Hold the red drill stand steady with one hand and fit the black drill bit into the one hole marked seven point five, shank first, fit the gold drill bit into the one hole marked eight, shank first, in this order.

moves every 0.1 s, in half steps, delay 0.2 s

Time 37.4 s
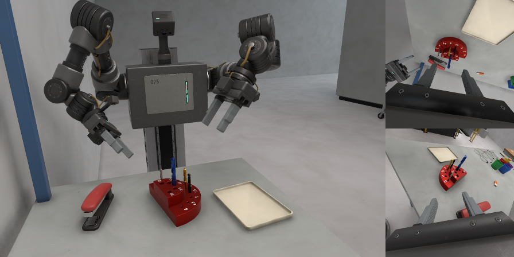C517 R450570427568553449483444419060e424478472 L510549415445578470548500412060e563509495

L500500500500500498500
hold
hold
hold
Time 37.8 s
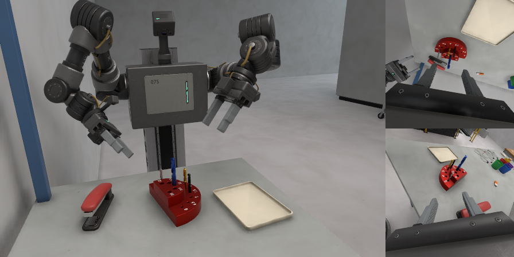C517 R450570427568553449483444419060e423478472 L510549415445578470548500412060e563509495

hold
hold
hold
hold
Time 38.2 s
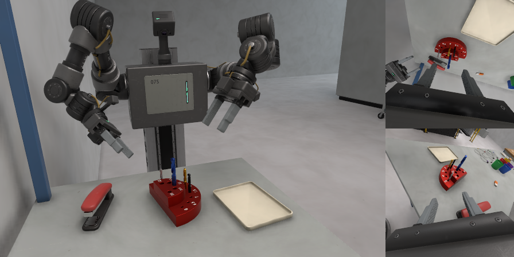C517 R450570427568553449483444419060e423478472 L510549415445578470548500412060e562509495

hold
hold
hold
hold
